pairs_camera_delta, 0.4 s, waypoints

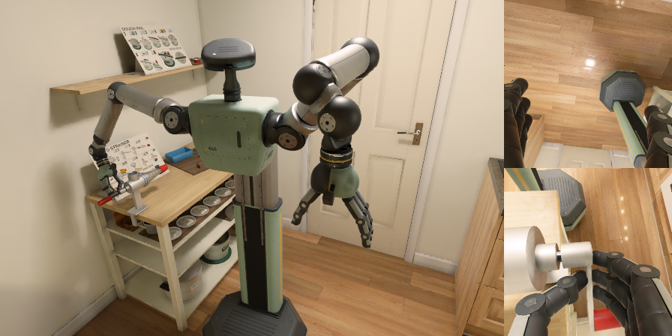R -679 121 1576, 42 91 2, -53 26 -81, 0, tips 0 -8 143, 23 11 147, 0 10 147, -23 9 147. L 166 122 660, 5 90 42, -91 -14 40, 126, tips 0 76 145, 23 -74 147, 0 -74 147, -23 -74 147. Base. Camera 886, -5 -91 -42

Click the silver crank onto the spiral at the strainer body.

R: position x=+0 y=+0 z=+0 rotation rx=+0.2 ry=+0.1 rz=+0.0 grip=+2 thumb thumb_x=+0 thumb_y=-1 thumb_z=+0 index index_x=+0 index_y=+1 index_z=+0 middle middle_x=+0 middle_y=+1 middle_z=+0 ring ring_x=+0 ring_y=+1 ring_z=+0 | L: position x=+0 y=+0 z=+0 | base forward=+0 left=+0 turn_left=+0.0
